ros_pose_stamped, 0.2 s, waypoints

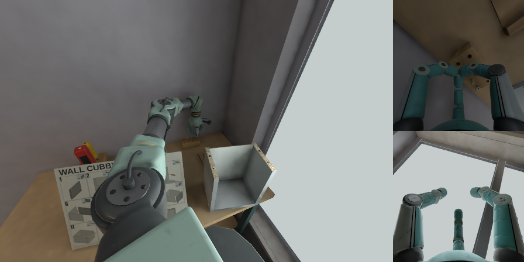R 399 -300 764, 50 -43 -75, 61 79 -5, 50, tips 0 -33 147, 29 17 147, -28 16 147. L 455 672 874, 0 0 -100, -38 -93 0, 3, tips 0 9 132, 9 -5 132, -8 -4 132. Base. Head 57 36. Camera 73 76 1418, 44 68 -59, 84 -55 0
right_pose: {position: {x: 0.3992, y: -0.2997, z: 0.7638}, orientation: {x: 0.290, y: 0.889, z: -0.137, w: 0.328}}
right_gripper: {position: 0.0500}
right_thumb: {thumb_x: 0.0000, thumb_y: -0.0328, thumb_z: 0.1466}
right_index: {index_x: 0.0290, index_y: 0.0166, index_z: 0.1466}
right_middle: {middle_x: -0.0285, middle_y: 0.0163, middle_z: 0.1467}
left_pose: {position: {x: 0.4551, y: 0.6724, z: 0.8738}, orientation: {x: -0.981, y: 0.193, z: -0.002, w: 0.001}}
left_gripper: {position: 0.0027}
left_thumb: {thumb_x: 0.0000, thumb_y: 0.0095, thumb_z: 0.1316}
left_index: {index_x: 0.0085, index_y: -0.0048, index_z: 0.1318}
left_middle: {middle_x: -0.0076, middle_y: -0.0044, middle_z: 0.1319}
base: {forward: 0.0000, left: 0.0000, turn_left: 0.000}
head: {pan: 0.994, tilt: 0.626}

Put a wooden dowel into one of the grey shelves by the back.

right_pose: {position: {x: 0.3992, y: -0.2997, z: 0.7637}, orientation: {x: 0.290, y: 0.889, z: -0.137, w: 0.328}}
right_gripper: {position: 0.0499}
right_thumb: {thumb_x: 0.0000, thumb_y: -0.0328, thumb_z: 0.1472}
right_index: {index_x: 0.0296, index_y: 0.0167, index_z: 0.1468}
right_middle: {middle_x: -0.0289, middle_y: 0.0169, middle_z: 0.1470}
left_pose: {position: {x: 0.4644, y: 0.6441, z: 0.9212}, orientation: {x: -0.978, y: 0.211, z: -0.005, w: 0.009}}
left_gripper: {position: 0.0005}
left_thumb: {thumb_x: 0.0000, thumb_y: 0.0025, thumb_z: 0.1274}
left_index: {index_x: -0.0015, index_y: 0.0005, index_z: 0.1241}
left_middle: {middle_x: 0.0016, middle_y: 0.0014, middle_z: 0.1247}
base: {forward: -0.0002, left: 0.0000, turn_left: 0.000}
head: {pan: 0.992, tilt: 0.626}
